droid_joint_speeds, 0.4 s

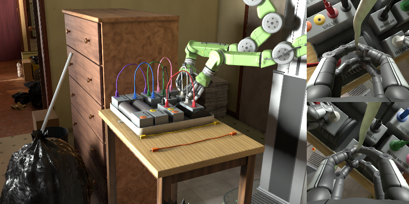R joints 62 -38 67 62 64 -108 32, 337 -415 106, 45 21 -87, 50 -87 4, 0, tips 19 -8 144, 18 8 145, -18 6 147, -18 -4 147. L joints -62 3 46 38 7 -70 135, 392 -290 107, 39 -33 -86, -64 -77 0, 2, tips 19 7 145, 18 -10 145, -18 -4 147, -18 5 147. Torso joints 814. Base. Camera 1532 957 636, -56 -77 -31, -81 58 0

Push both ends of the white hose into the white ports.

[0.00, -0.13, 0.19, 0.09, 0.09, -0.17, 0.15, 1.00, 0.000, 0.000, 0.000, 0.000, 0.000, 0.000, 0.000, 0.000, 0.000, 0.000, 0.000, 0.000, 0.00, -0.11, 0.19, 0.10, 0.08, -0.20, 0.03, 1.00, 0.000, 0.000, 0.000, 0.000, 0.000, 0.000, 0.000, 0.000, 0.000, 0.000, 0.000, 0.000, 0.001, 0.000, 0.000, 0.000]
